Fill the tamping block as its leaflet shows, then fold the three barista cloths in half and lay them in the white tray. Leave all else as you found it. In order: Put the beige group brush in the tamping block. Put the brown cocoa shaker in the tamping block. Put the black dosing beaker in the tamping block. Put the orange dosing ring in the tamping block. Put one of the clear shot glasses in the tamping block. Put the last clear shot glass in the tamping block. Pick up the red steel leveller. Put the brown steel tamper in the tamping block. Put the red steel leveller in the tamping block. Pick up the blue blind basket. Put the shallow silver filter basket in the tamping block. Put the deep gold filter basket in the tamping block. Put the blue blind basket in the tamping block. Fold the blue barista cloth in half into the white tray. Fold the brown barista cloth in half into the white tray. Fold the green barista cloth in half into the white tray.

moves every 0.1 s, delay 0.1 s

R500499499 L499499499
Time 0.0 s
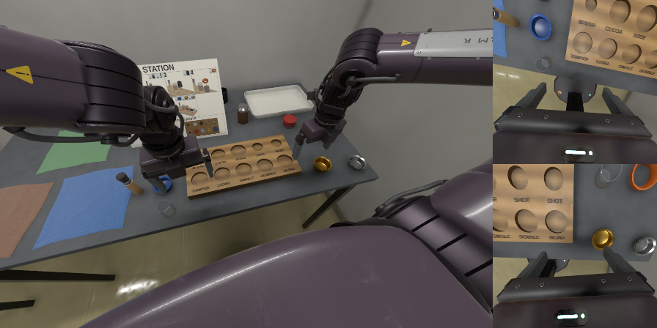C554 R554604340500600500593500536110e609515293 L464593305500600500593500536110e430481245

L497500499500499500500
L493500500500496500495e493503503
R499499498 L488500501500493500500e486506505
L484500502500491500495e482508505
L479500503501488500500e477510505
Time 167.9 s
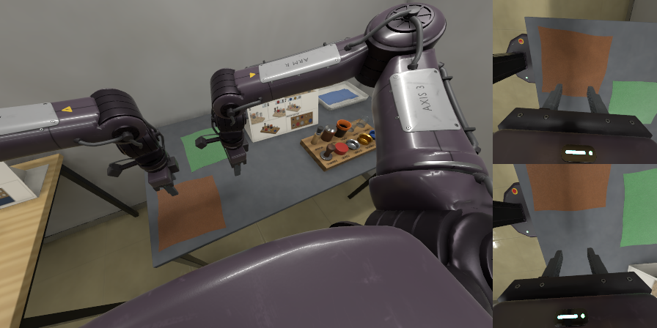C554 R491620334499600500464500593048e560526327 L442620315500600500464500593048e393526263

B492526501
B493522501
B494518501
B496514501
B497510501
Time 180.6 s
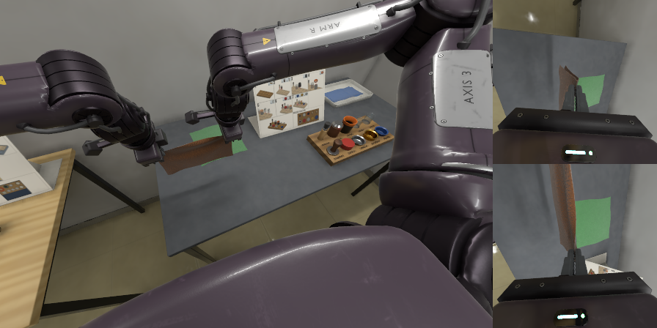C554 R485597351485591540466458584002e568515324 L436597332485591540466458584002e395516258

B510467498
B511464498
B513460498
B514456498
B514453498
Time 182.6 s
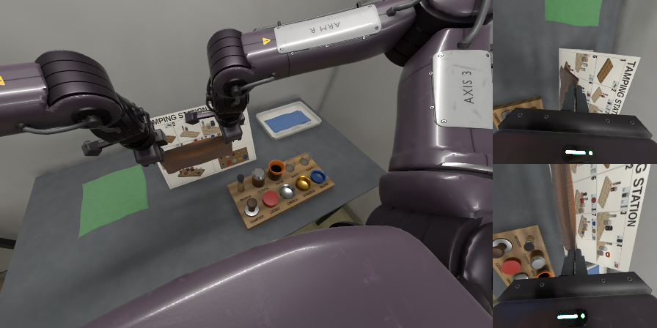C555 R484597351485591540466458584002e566515323 L436597332485591540466458584002e394516257

B520434497
B520436497
B520437497
B519438497
B518440497
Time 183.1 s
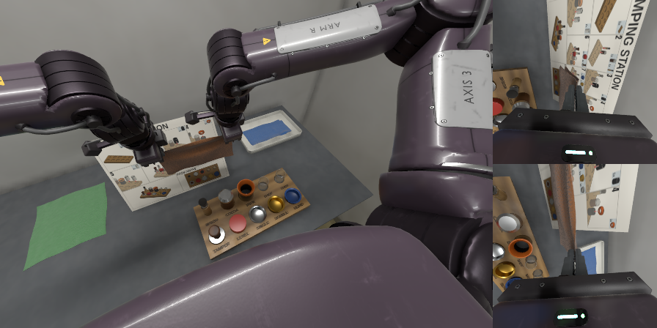C555 R484597351485591540466458584002e569515325 L436597332485591540466458584002e396516259

B517443497
B517446497
B516448498
B515450498
B515453498
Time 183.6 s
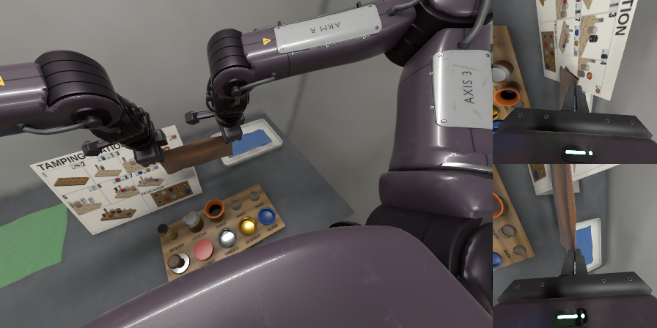C555 R484597351485591540466458584002e568515325 L436597332485591540466458584002e396516258

B514457498
B512461498
B511464498
B510468499
B509471499
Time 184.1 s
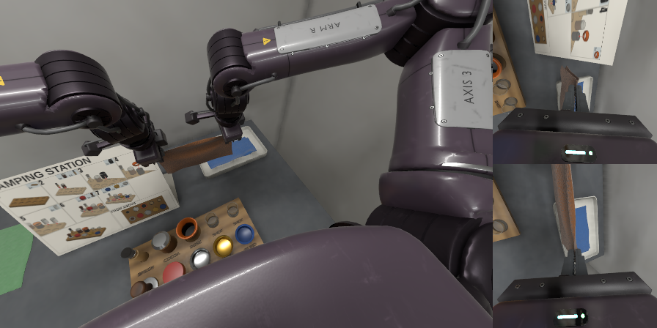C555 R484597351485591540466458584002e567515324 L436597332485591540466458584002e395516258

B508475499
B506480499
B505484499
B504488499
B502492500
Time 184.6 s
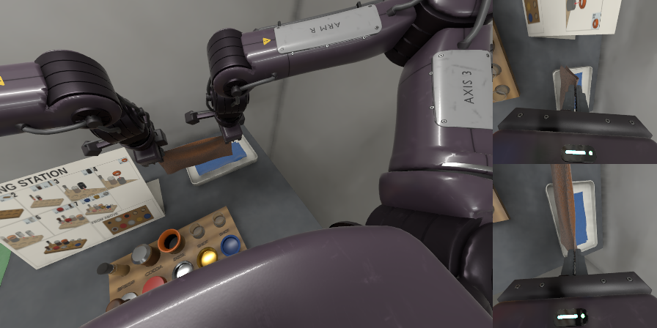C555 R484597351485591540466458584002e566515323 L436597332485591540466458584002e394516257

hold
hold
hold
hold
hold
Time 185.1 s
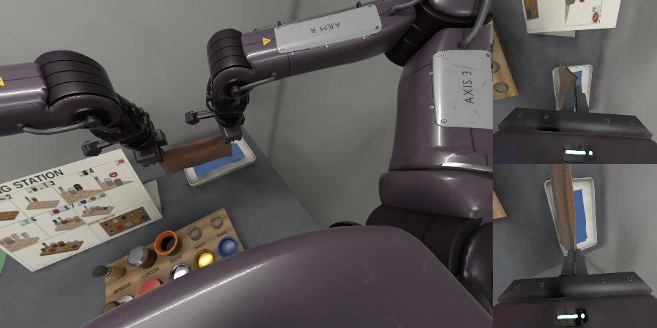C554 R484596351485591540465458584002e566515323 L436597332485590540466457584002e394516257

hold
hold
hold
hold
R500501504 L500501503
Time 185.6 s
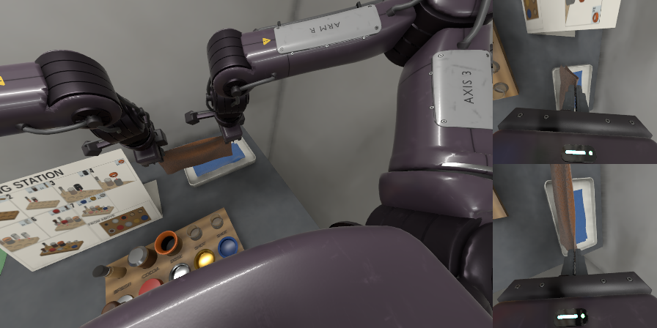C555 R484597351485591540465458584002e566515323 L436597332485591540466458584002e394516257

R500504510 L500504509
R499507516501499500500 L500506515501499501500
R499508521 L499508519
R499509524502499501500 L499510522502499500500
R498510527502498501500 L499510525502498500500
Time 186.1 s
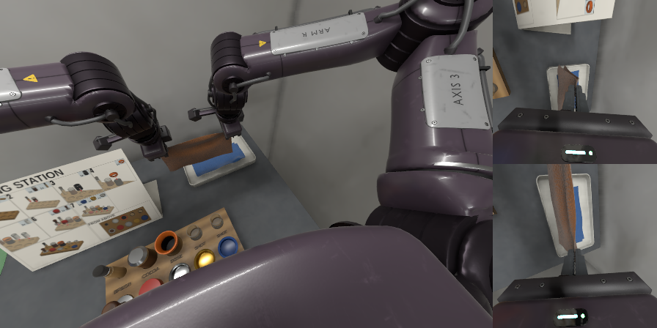C555 R484601361484590541464456583002e565519325 L435601341484590540465456583002e397518262

R498511529502498501500 L499511526502498501500
R498511531502498501500e494508504 L499511527502498501500
R498511531502498501500 L499511528502499501500
R498511530502498501500 L499512528502499501500
R498512530502499501500 L499511527502498501500
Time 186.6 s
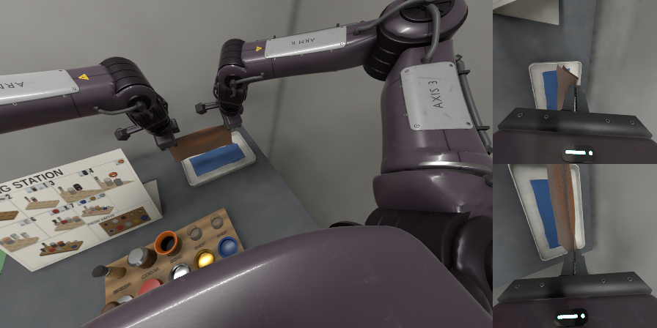C555 R482607379481589542462454580002e563523327 L435608357481589542463454580002e404523272

R497511530502499501500 L499511527502498501500
R497511530502498501500 L499512527502499500500
R498511530502498501500 L499512527502499500500
R498512528502498501500e483511505 L499512526502498501500
R498512526 L499512523502498501500
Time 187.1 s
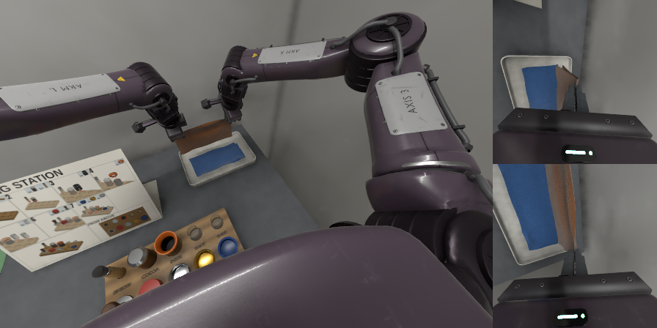C555 R481615396479587544460452578002e557530329 L434615373479588543460452578002e414530281

R497512520502499501500 L499512518502499501500
R498513514 L498513513
R499513509 L499513508
R499513506 L499513505501499500500
R499514504 L499514504
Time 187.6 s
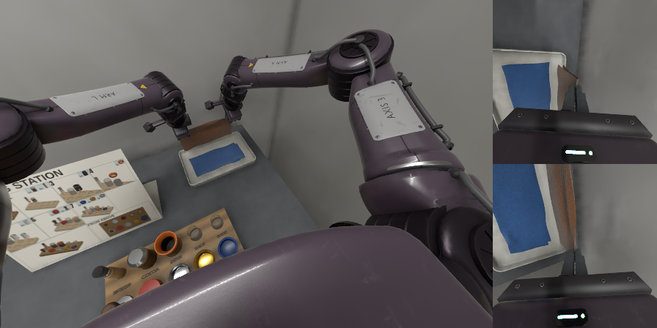C555 R480623405478587545460450577002e552536331 L433623381477587544459450577002e420537285

R499514502 L499514502
R499512501 L499512500
R499508500 L499508499
L499504499
hold
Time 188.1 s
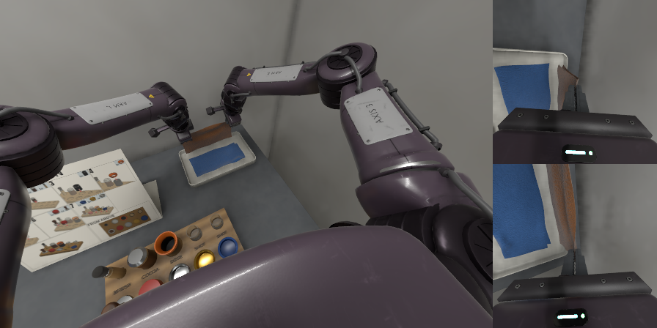C555 R479629406478587545460450577002e550539331 L433629382477587545459450576002e422541286

hold
R500499498500499500500
hold
hold
hold
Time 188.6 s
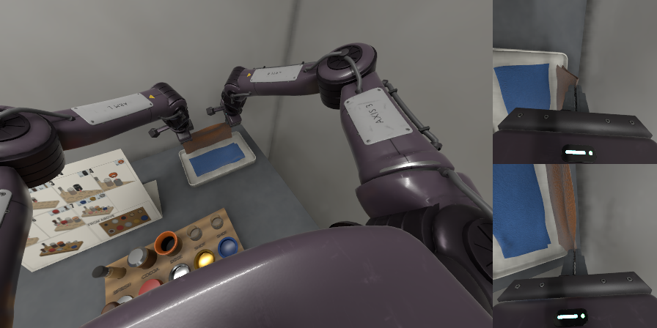C555 R479629406478587544459450576002e550539331 L433629382477587545459450576002e422541286

hold
hold
R500498498 L499498497
hold
hold
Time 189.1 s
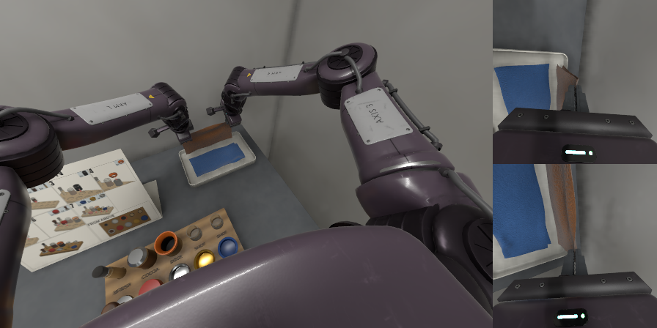C555 R479629406478587544459450576002e550539331 L433629382477587545459450576002e421541286

hold
R502502495 L501503495
R504505491 L503506491
R505507490 L505507490
R505507490 L505506489
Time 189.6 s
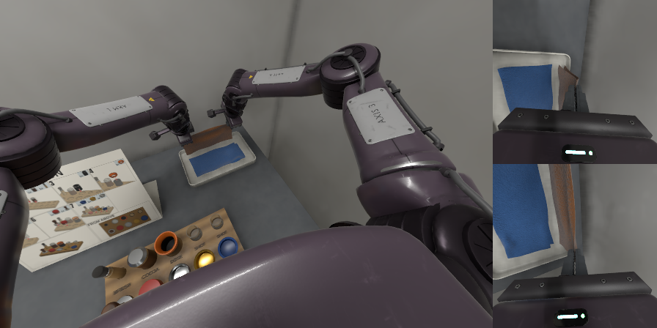C555 R481631403478587545459450576002e552540331 L434631379477586545459450576002e420541286

R505507489 L505507489
R505507489 L504508489
R504508489 L504508489
R504508489 L504508489
R505508489e507509500 L504508489
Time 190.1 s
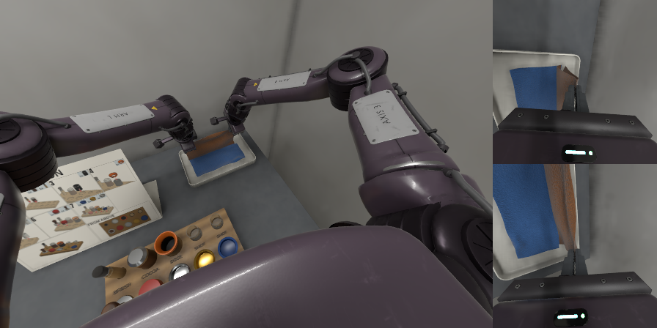C555 R483636398478587545459450576002e556541331 L437636374477586545459450576002e418542285

R505509489 L505509489
R506509489 L505509489
R505509489 L505510488
R505510488 L505510488
R505510488 L505510488
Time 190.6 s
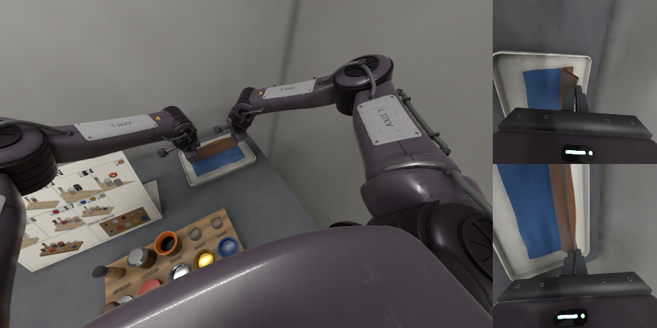C555 R486641392478587544459450576002e561544331 L440642369477587545459450576002e417544285

R505509488 L505509489
R505509489 L505509489
R505510489 L505510488
R505510489 L504510489
R505509489 L505509489
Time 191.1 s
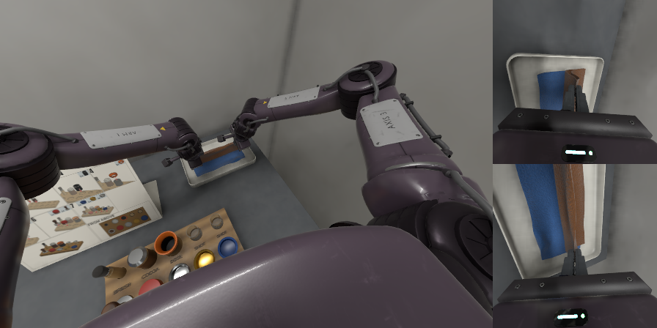C555 R489647387478587544459450576002e564547331 L443647363477587545459450576002e416547285

R505509489 L505509488
R505509488 L505510488
R505509488 L505510488
R505509489 L505510489
R505510489 L504510489
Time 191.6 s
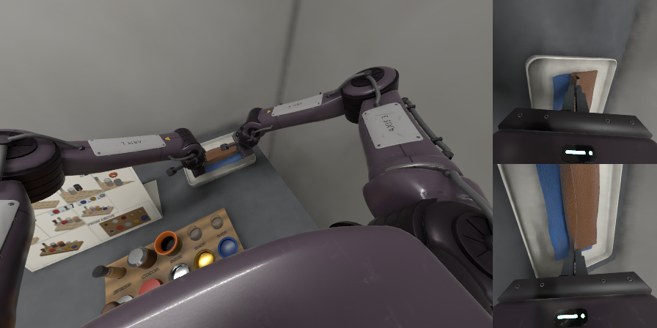C555 R492653381478587544459450576002e567549331 L446653357477587545459450576002e416550285

R505510489 L504509488e502503502
R505509489 L505509489
R504507490e503508499 L504507491
R503506492e505510499 L503506492
hold
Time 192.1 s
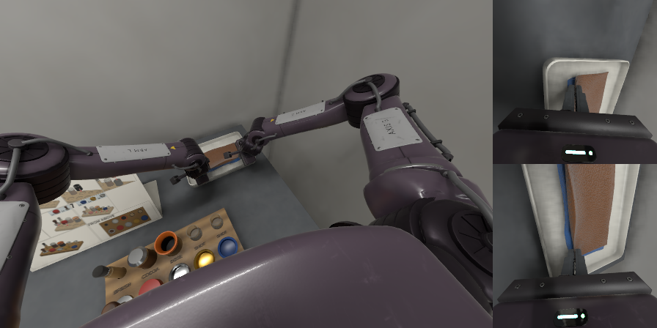C555 R494658376478587544459450576002e570553330 L448658353477586545459450576002e417552285

hold
L499499499
hold
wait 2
R500499498500500500518 L500499498500501500518
hold
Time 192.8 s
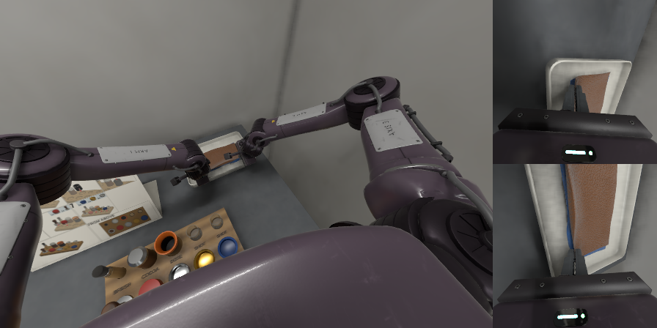C555 R495658376478587544459450577002e570553330 L448658352477587545460450577002e417552285

L499499499
hold
hold
hold
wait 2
R501495497 L501495496
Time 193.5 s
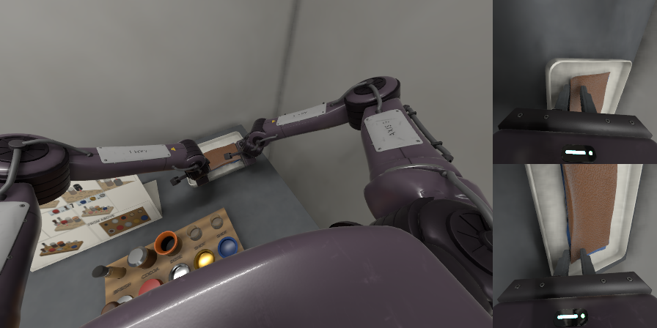C555 R495658376478587544459450577020e570553330 L448658352477587545460450577020e417552285

R502490495 L502490494
R502486493 L503486493
R503485492501500500503 L503485491
R504484491 L503485491
R503484491500500500507 L503485491500499500507
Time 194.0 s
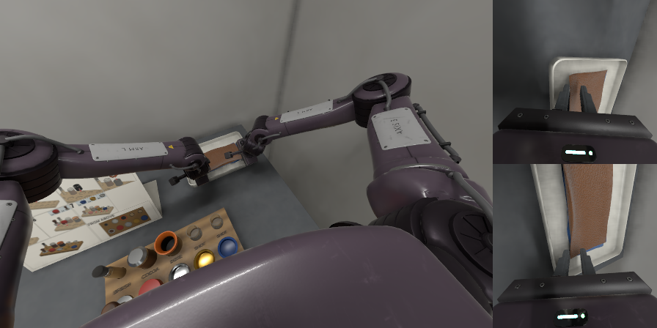C555 R496652373477586545459450576020e575550329 L450652349477587545460450577020e415547284

R502485491 L502485491
R501485489499501500505 L501485489499500499512
R499485486496501498500 L499485487497501498500
R498485482494501497505 L497484484494502497517
R496483477492502496500e487488504 L494482480491502496500
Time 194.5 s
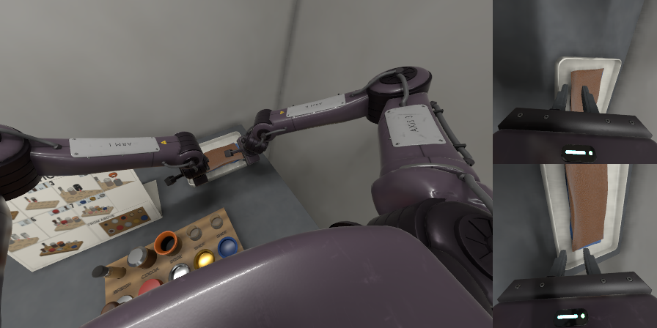C555 R497644367479589541459454578037e577546328 L450644343479588542459453579037e410542281

R495480472490503495506 L493480477489502496506
R493476469488503494500 L492477473488503495500
R493475466486503494505 L491474471487503494505
R493475465487503494500 L490475471487502494500
R494476467488503494500e480485502 L492476472487503495500
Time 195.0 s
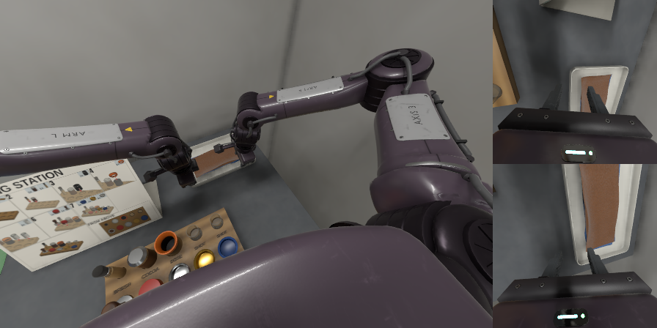C555 R494632351490597522460475588048e569538330 L446632330490597522460475588048e399533272

R494478471489502495500e480479500 L493478475489503495500
R494480475490502496500e481476498 L494482478490502496500
R496484478491502496500e483478497 L495486482492501497500e497487492
R498487483493501497500e487486498 L496488486494501497500e501483493
R499491488495501498500e490491498 L497490490495501498500
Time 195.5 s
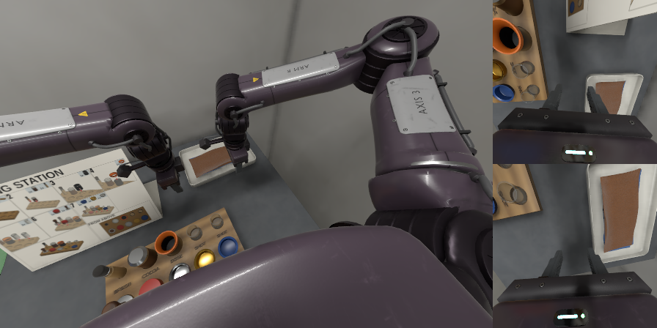C555 R491621337499600503463497593048e562527329 L443621318499600504463496593048e395526265

R499494491497501499500e493492498 L499493493496501499500
Re495496499 L500497496
R500498498 L500499498
hold
hold
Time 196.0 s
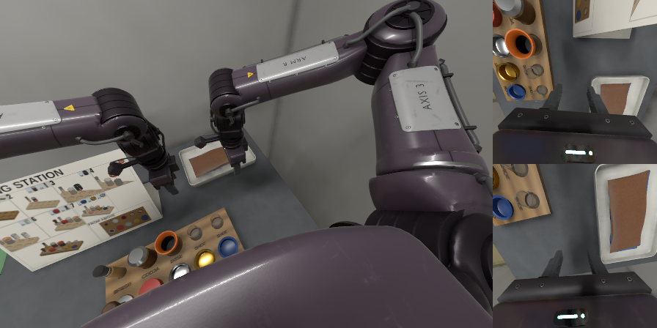C555 R491619335500600501463499593048e560525328 L442620316500600500463500593048e395525265

hold
hold
R501500499 L501500499
R501500500
hold
R500500499
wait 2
B500501500
B500505501
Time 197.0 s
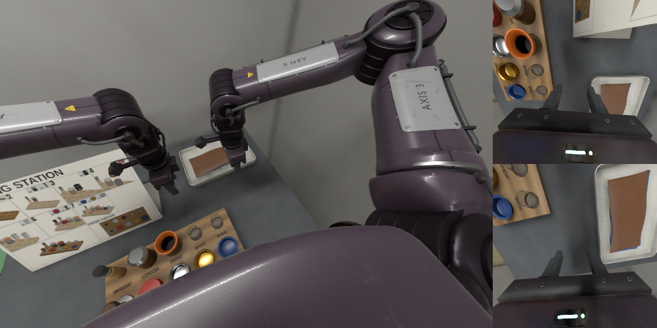C555 R491620335500600501463499593048e560525328 L442620316500600500463500593048e395525265

B499510501
B499515501
R498499497500500499500 B498521502
B498526503
B498530504
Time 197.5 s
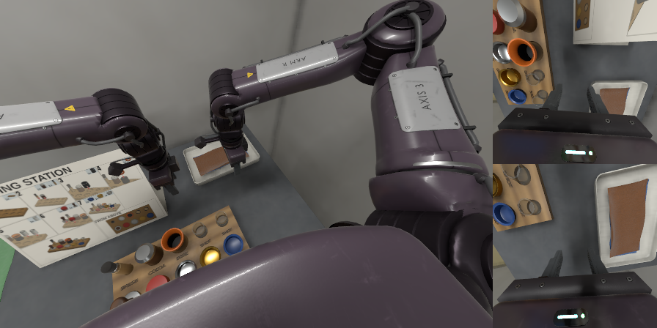C555 R490620335500600500463500593048e557525327 L442620316500600500463500593048e393525263

B497534504
R500499500 B497539504
B497543505
B496547505
B496550506
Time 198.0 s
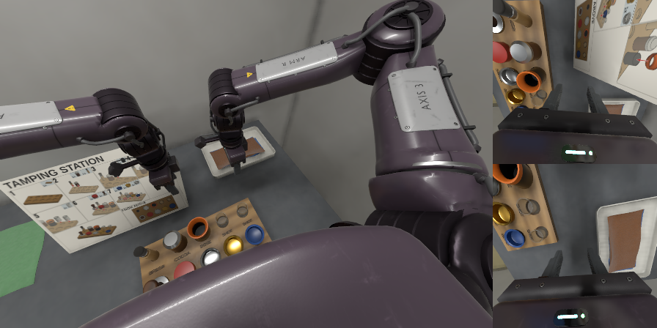C555 R491620335501600500463500593048e556525327 L442620316500600500463500593048e392525263

B496554506
B495557506
B495559507
B495561507
L500499499 B495564507
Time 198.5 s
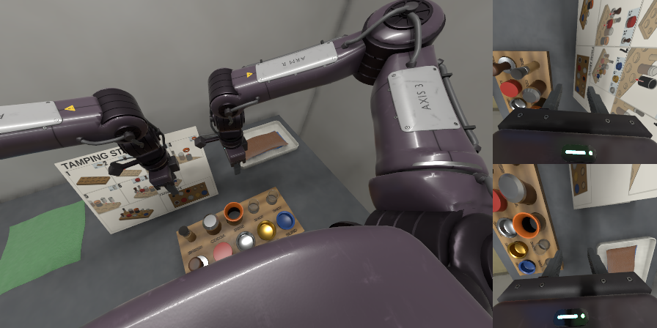C555 R491620335501600500463500593048e556525327 L442620316500600500463500593048e392525263

B495565507
B494566508
B494567508
B495567507
B495566507
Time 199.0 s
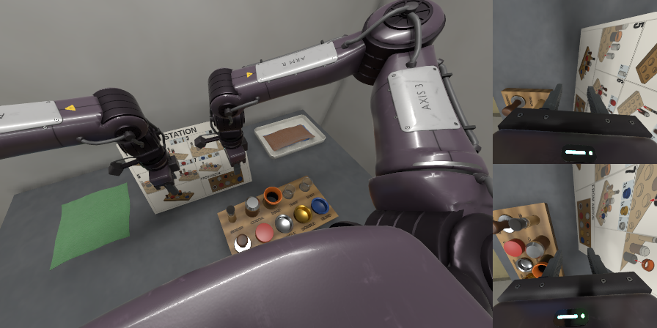C555 R491620335501600500463500593048e556525327 L442620316500600500464500593048e392525263

B494566507
B494566507
B495564507
B495562508
B495560507
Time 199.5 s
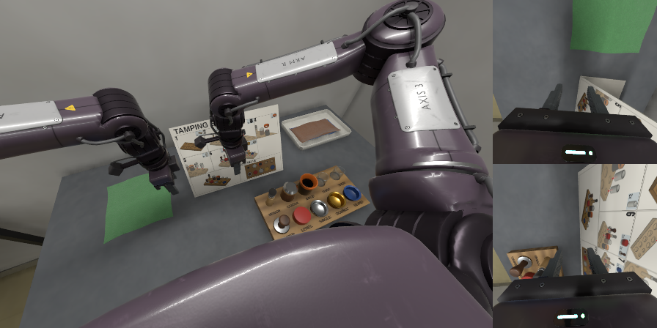C554 R491620335501600501463500593048e556525327 L442620316500600500463500593048e392525263

B496557506
B496554506
B496551506
B496548505
B496545505
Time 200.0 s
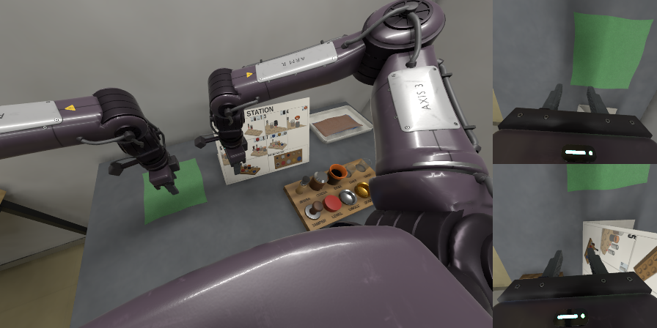C555 R491620335501600500463500593048e558525327 L442620316500600500463500593048e393525264

B497541505
B497536504
B497531503
B498526503
B499522503
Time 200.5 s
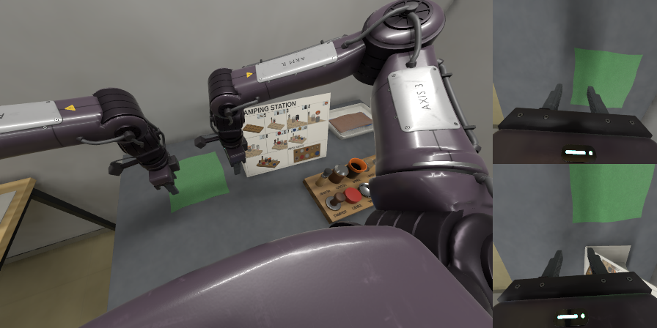C554 R491620335501600501463500593048e559525328 L443620317500600500463500593048e395525265

B499517502
B499512501
B499507501
hold
hold
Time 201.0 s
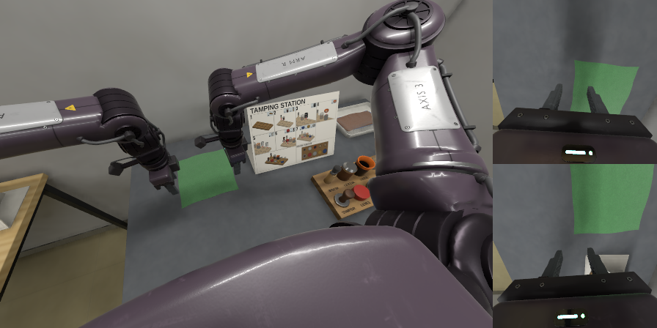C554 R491620335501600501463500593048e560525328 L443620317500600500463500593048e396525265

hold
hold
hold
hold
R498503503 L498503503
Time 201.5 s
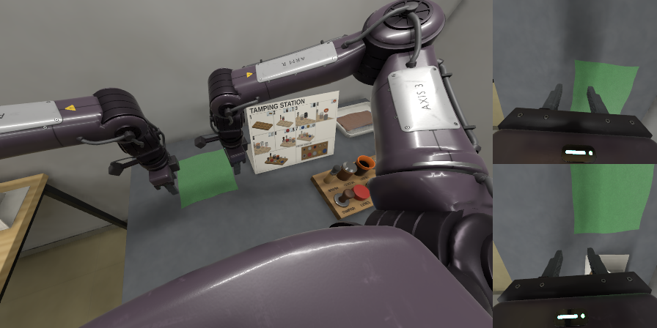C555 R491620335501600500463500593048e560525328 L442620316500600500463500593048e395525265

R496508509 L496508509
R493515516 L493515516
R491520522 L490520522
R487524528 L488524528
R486528531 L486528531
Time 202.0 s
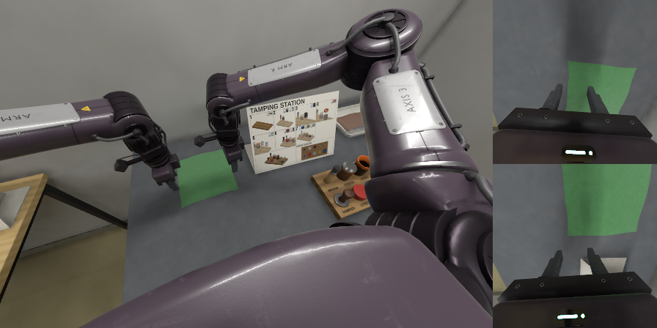C555 R486629346501600500463500593048e552530330 L438629327500600500463500593048e399530271

R486530531500500501500 L485530532
R486530530 L486530531
R489529525e471519499 L489528524
R492528517 L492527517
R495525511 L495527511
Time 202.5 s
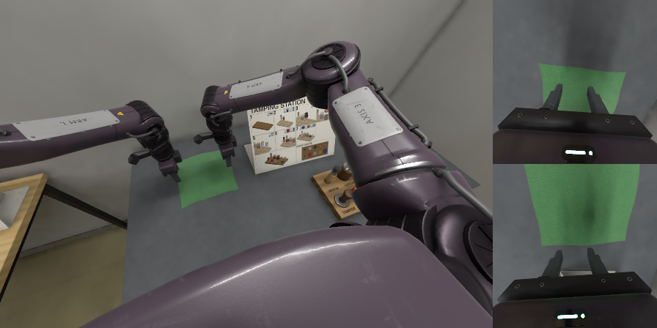C555 R480644360501600499463501593048e539541330 L431644341500600500463500593048e407541279

R497525506 L497526507
R499525503 L499525503
R500525501 L500524500
R500519500 L500519499
R500513499 L500513499
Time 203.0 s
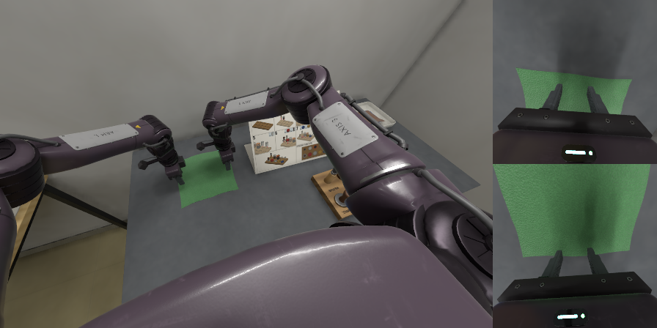C555 R478659363500600500463500593048e534550329 L430658344500600500464500593048e411550282

R500506498 L501506499
hold
L500499498
hold
R501499499
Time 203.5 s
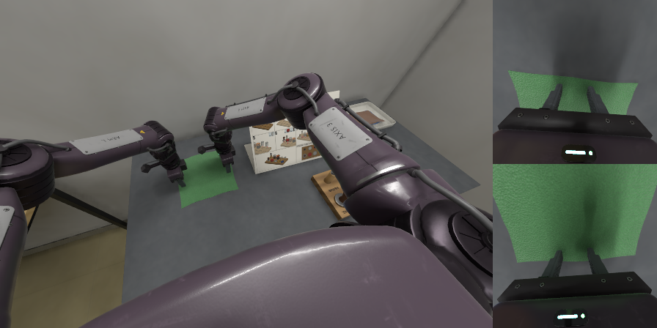C555 R478661363500600500463500593048e533551329 L430661344500600500464500593048e412551282

hold
hold
R502499499
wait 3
R500501499500501500500 L500501499
R500504499 L500504499
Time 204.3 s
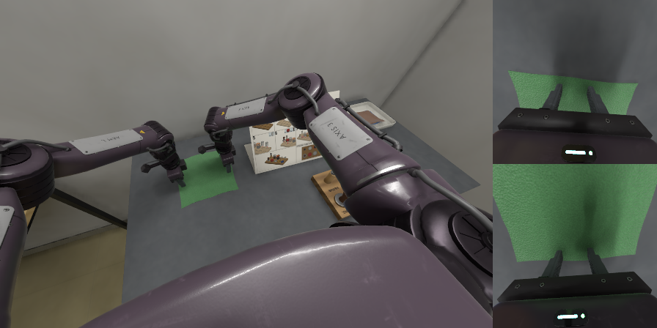C555 R478661363500600500464500593048e533552329 L430661345500600500463500593048e412552282

R501505498 L501505498
R501504498e499511498 L501504499500501500500
R501502499
hold
hold
